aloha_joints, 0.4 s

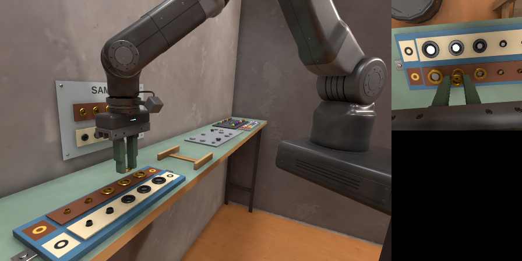R joints -80 57 72 0 52 48, 229 560 62, 0 -1 -100, -53 85 -1, 22. Torso joints 494. Base. Camera -217 654 244, 83 -51 -22, -51 -86 5
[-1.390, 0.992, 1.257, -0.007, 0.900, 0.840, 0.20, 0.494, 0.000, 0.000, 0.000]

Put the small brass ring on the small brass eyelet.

[-1.476, 1.119, 1.003, -0.002, 1.023, 0.922, 0.00, 0.494, 0.000, 0.000, 0.000]
